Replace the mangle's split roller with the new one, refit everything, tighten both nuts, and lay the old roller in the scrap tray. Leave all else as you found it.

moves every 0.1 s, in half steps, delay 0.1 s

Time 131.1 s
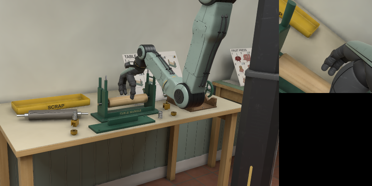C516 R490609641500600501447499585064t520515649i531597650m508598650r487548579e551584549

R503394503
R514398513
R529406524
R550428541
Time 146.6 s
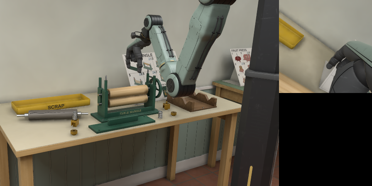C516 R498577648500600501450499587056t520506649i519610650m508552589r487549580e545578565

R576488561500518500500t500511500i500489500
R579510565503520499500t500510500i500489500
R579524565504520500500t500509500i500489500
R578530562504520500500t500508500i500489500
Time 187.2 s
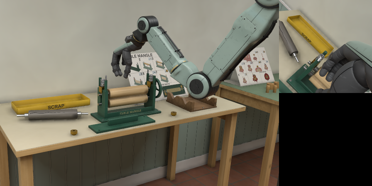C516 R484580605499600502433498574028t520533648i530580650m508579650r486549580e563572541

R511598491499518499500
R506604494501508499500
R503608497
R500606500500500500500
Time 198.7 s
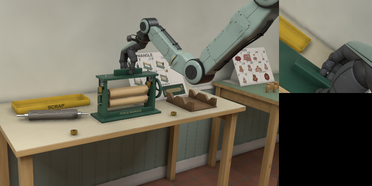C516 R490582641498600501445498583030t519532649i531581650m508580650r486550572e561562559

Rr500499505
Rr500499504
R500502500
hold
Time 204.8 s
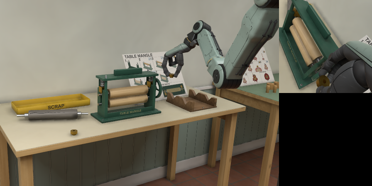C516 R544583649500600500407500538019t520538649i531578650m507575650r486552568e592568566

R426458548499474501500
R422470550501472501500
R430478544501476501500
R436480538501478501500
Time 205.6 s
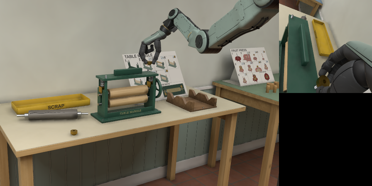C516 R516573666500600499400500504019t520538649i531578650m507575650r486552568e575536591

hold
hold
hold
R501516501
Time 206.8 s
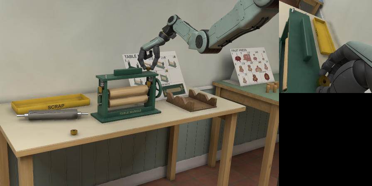C516 R516581667499600499400499505019t520538649i531578650m507575650r486552568e575537591

R500502500
R500506500500502500500
R500504500500516500500
R500504500500530500500
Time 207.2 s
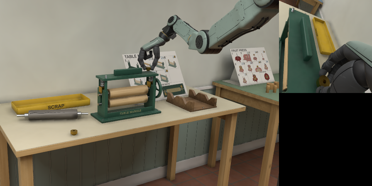C516 R516581667499600499400499507019t520538649i531578649m507574650r486552568e575537591

R500502500500534500500
R500504500500536500500t501514496i499493498m500494498
R500504500500536500500t500505499i500498499m500498499
R500504500500536500500t500499500i500501500m500501500
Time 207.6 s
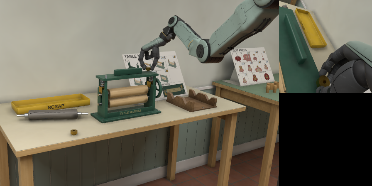C516 R516581667498600499406499533019t520538649i531578649m507575650r486552568e576546585

R500504500500528500500
R500502500500520500500t500499500i500501500m500501500
R500502500500512500500i500501500m500501500
R497502500t501498500i500503500m500503500
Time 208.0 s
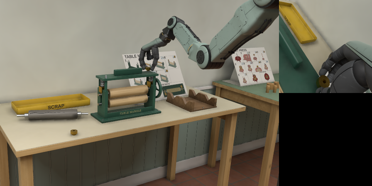C516 R516581667498600500414498551023t519536649i531579649m507576650r486552568e576551580

R490502504501500499500t501492500i499507500m500507500r500499503
R479504505501498496500t501489499i500508500m500509500r500498507
R460504495501496496500t500490499r500497508
R449502487501496499500i500502500m501503500r500498508
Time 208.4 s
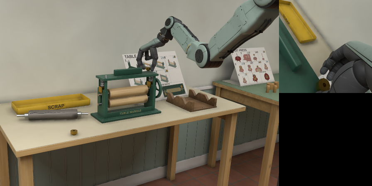C516 R513582667500600500414500550042t519525649i531587649m507584650r486550572e574550581

R446500504500494500500i500499500
R455500529500494500500t502506500i500498501r500500503
R483498547501494501500t499510499r500500502
R515500551501494501500t497509499i500499500
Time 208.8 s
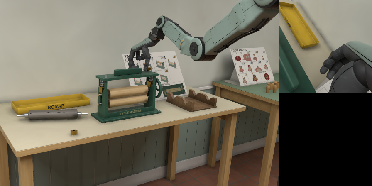C516 R502582669501600500412501547047t524520649i531587650m508585650r486548579e568543583

R546500530501494501500t493506500
R561500500501492501500t493501501
R549502469501492501500t495495501
R521502446500492500500t499492501
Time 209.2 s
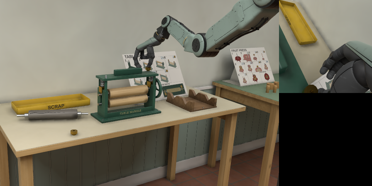C516 R511582674500600501409500542033t517534647i531586650m508585650r486548580e571540587

R486502448499494499500t502493501
R455502463499494499500t506496501
R443502493497492500500t508501501
R445502523499492501500t508509500
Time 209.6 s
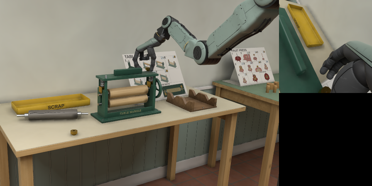C516 R508582665501600500407500538052t516515649i531586650m508585650r486548580e572547582

R473500546501494501500t502514499
R508500552501494501500t497513499
R543498536501494501500t494508499
R560498507501494501500t494502500
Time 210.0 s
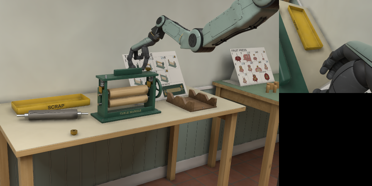C516 R503582673500600500406500533035t524532648i531586650m508585650r486548580e568535589

R552502475500494500500t495496501
R530504451500492500500t499491502
R493504444500492500500t503489502
R461502454497494500500t508492501
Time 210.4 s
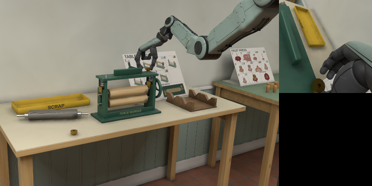C516 R513582669500600501404500529038t511529648i531586650m508585650r486548580e574542587

R444502483497494500500t511500500
R442502514500492500500t509508500
R464500538500492500500t503513499
R497498550500494500500t497511499
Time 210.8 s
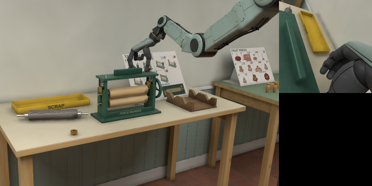C516 R502582666500600500403500523045t526521649i531586650m508585650r486548580e569540586

R532498542501496501500t494506499
R556498520501494501500t493502499
R556500490501494501500t494497500
R544502462500494500500t498491502
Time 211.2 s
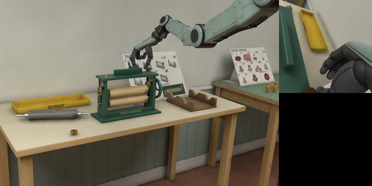C516 R508582673500600501402500519030t519537647i531586650m508585650r486548580e570531592

R513504449497494500500t501489502
R478502445497494500500t506491502
R453502466499492499500t508497501
R439502497500492500500t508504500
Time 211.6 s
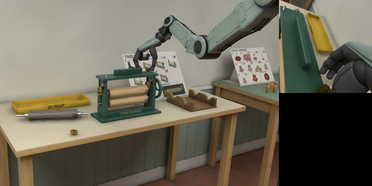C516 R510582664500600501401500515049t516518649i531586650m508585650r486548580e573542587

R451502522499494501500t504510500
R478500537500494500500t498513499
R504498545t496508499
R530498535501496501500t494504499
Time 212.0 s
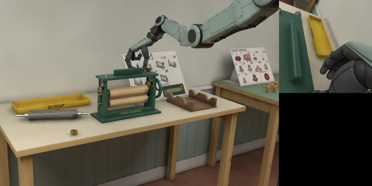C516 R501582668501600500401501510039t525528649i531586650m508585650r486548580e567531591

R551498519500494503500t495500500
R551500499501494501500t496495501
R540502475500494500500t499491502
R530504463500494500500t501491501
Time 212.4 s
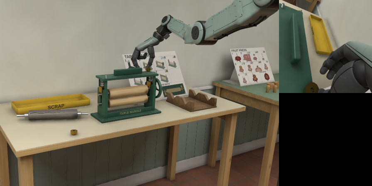C516 R510582671500600501400500506034t515533648i531586650m508585650r486548580e571528594

R516502471t506492501
Rt507496501
R500500497t504499500
Rt501502500
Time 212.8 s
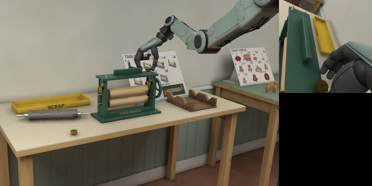C516 R513582667500600501400500504043t520523649i531586650m508585650r486548580e574537590

R498502496
R483500478t499503500
R462498464
R439500477t501506499
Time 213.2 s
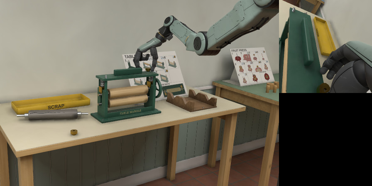C516 R511582664500600501400500505046t518521649i531586650m508585650r486548580e573538589

R429500502t500509499
R452500518t498509498
R488500524t499503499
R505498524t500499500
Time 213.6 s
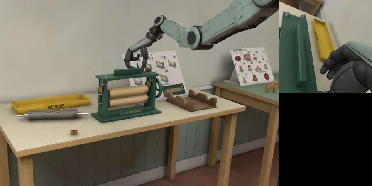C516 R499583664501600500400501504038t520529648i531586650m508585650r486548580e566533590

R503498523
R500498523t500498501
R498500526500500500500
R509500525
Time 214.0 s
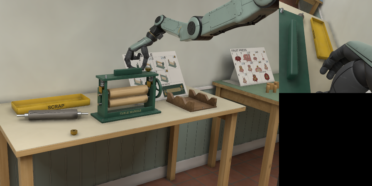C516 R500582670500600500400500504040t519527649i531586650m508585650r486548580e566523594

R544496523
R568498518
R551500499
R525500480
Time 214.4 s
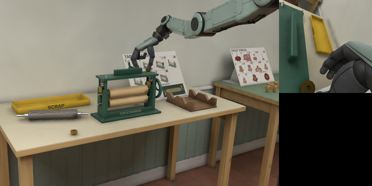C516 R510582674500600501400500505040t519527649i531586650m508585650r486548580e570519598

R512502470
R511502469
R512500473
R508500483
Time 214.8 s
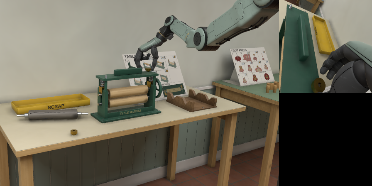C516 R513582668500600501400500504041t518526649i531586650m508585650r486548580e573534592

hold
hold
hold
R507500498t500503500i500499500m500498500
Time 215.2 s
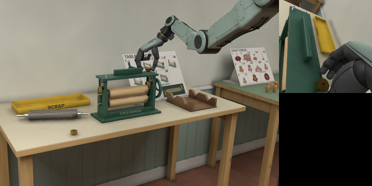C516 R514582667500600500400500504040t519526649i531586650m508585650r486548580e574537590

R513502498t500506500i500496500m500495500
R510502498
R503500500t500505500i500496500m500495500
Rt500505500i500496500m500495500
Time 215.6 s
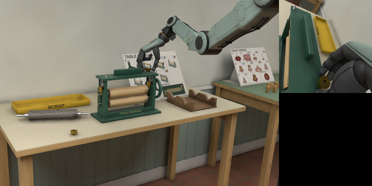C516 R516582667500600500400500504031t519532649i531582650m508581650r486548580e575538590

Rt500505500i500496500m500495500
Rt500504500i500496500m500495500
Rt500500499i500496500m500499500
Rt500506498i499498499m500497498
R500500500500504500500t502521494i498492498m499490496r500500497
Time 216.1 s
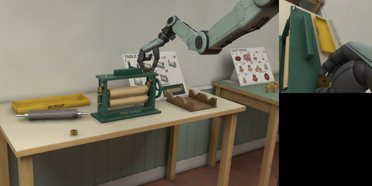C516 R515582667500600500400500504023t520535649i531578650m508577650r486548580e575537590

R501500499500524500500t503533488i498486495m499485493r500500496
R501500499500544500500t503527491i498489497m499488495
R499500499500552500500t504527490i498487496m499487495r500500496
R497500500500554500500t505530489i497485496m499485494
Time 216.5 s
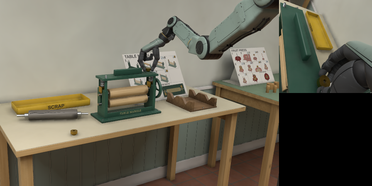C516 R516583667500600500402500522019t518539648i531577650m508575649r486548576e576544586

R499500501501554501500t507529489r500500497
R499500501503554500500t507530488i498486495r500501497
R500500500501556499500t508534486i498484494m500485493r500501497
R499500501500556500500t508535485i497483494m500484492r500501497
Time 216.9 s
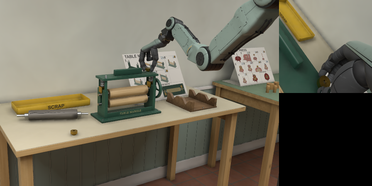C516 R516582666500600500420500559018t517538648i531577650m507575649r486549573e575553578

R499500501500554500500t510535485m500483492r500501497
R499500501501554499500
R499500501501554499500
R500500500501556499500t515535485i497486495m498482492r500502499
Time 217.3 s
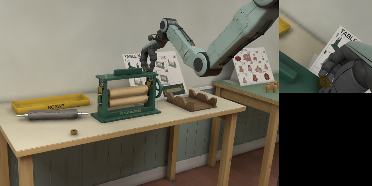C516 R515583666500600500451500587017t513539648i531575649m509576649r486550569e571558572

R500500500501556499500
R499500501500554500500t517536485r500501499
R499500501500554500500
R499500501500556497500
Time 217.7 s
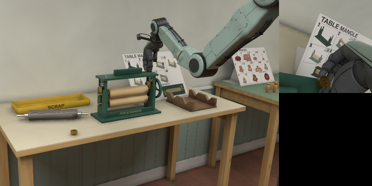C516 R515583666499600500490500600018t513539648i531575649m509576649r486552568e566557569

R499500501500556497500
R499500501499554499500t514528490i498489496m498485494
R501500501499540499500t506509498i499497499m499495498
R499498501501526499500t502499500i500501500m500501500
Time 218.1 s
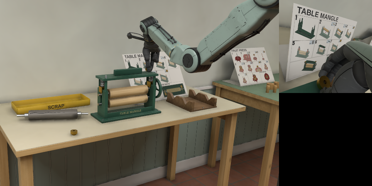C516 R515583666500600500531500595017t511539647i531575649m509575649r486552567e559552570

hold
Rt503499500i500501500m501503500
Rt503500500i500501500
Rt504498500i500503500m500504500
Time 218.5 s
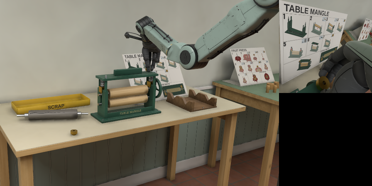C516 R516582667500600501542499591021t509536647i531576649m509576649r486552567e557550571

Rt506492500i499508500m500507500r500499503
Rt509489501i500510501m499509501r500499506
Rt509490501m499506500r500499506
Rt504496501i500503500r500499507
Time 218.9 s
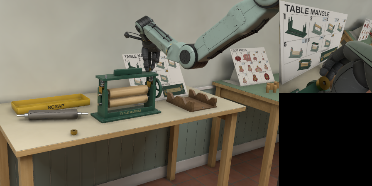C516 R515582667500600501542499591035t515529648i530584649m509583649r486551570e556550571

R500496500t501501501i500499500r500499506
R500474500r500498505
R500446497499500501500t500502500r500499503
R496420490499498501500
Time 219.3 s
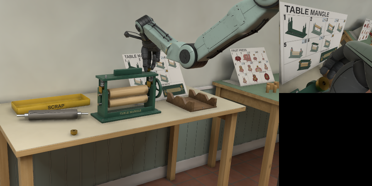C516 R515580667500600501542499591041t519526649i531586650m508586649r486549578e556549571

R490410479499492499500
R475440448499480499500
R459480419500470500500
R453512405499466499500
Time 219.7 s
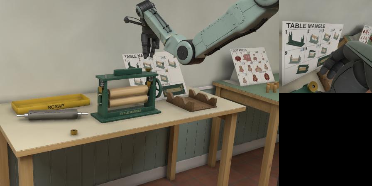C516 R512564661500600501535500594040t520527649i531585650m508586649r486549579e553547571

R453526405499464499500
R454536406499464499500
R454540406499464499500
R450540408497464500500
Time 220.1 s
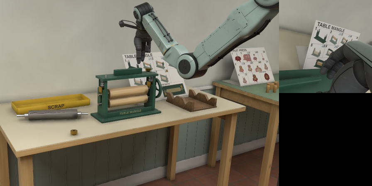C516 R502568640500600501508499600040t520527649i531585650m508586649r486549579e554559558

R448538409499466501500
R446538412499464501500
R442538416497464500500
R439538419499466499500
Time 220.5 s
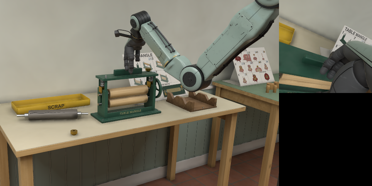C516 R490576620500600501481499598040t520527649i531585650m508586649r486549579e556567546

R435538421500464500500
R432538424499464501500
R429538427499464501500
R426538429499464501500
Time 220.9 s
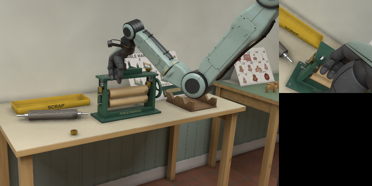C516 R476585602501600501455500589040t520527649i531585650m508586649r486549579e556570537

R424536432499466501500
R421536435499466501500
R419536437499464501500
R421540438499466501500
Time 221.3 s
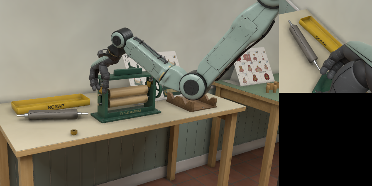C516 R459593586501600501432500574040t520527649i531585650m508586649r486549579e553570533

R422546439500468503500
R428558445500468503500
R440572453499472501500
R460586470500484503500
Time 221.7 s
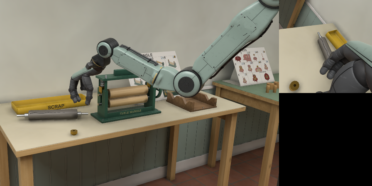C516 R442604573501600501416501554040t520527649i531585650m508586649r486549579e547566530

R480596486500492503500
R496588496
R500568500
R501538501
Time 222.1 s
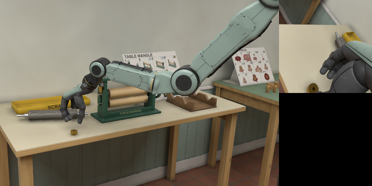C516 R436623568501600500411501546040t520527649i531585650m508586649r486549579e545565529

hold
hold
R501500501
hold
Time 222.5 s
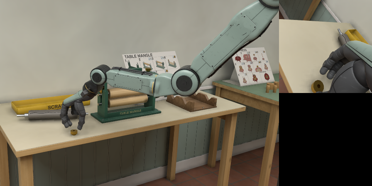C516 R436628568500600500411500546040t520527649i531585650m508586649r486549579e545566529

hold
R501516501499500501500
R503530500t500502500i500498500m500499500
R501530499t500505500i500495500m500496500
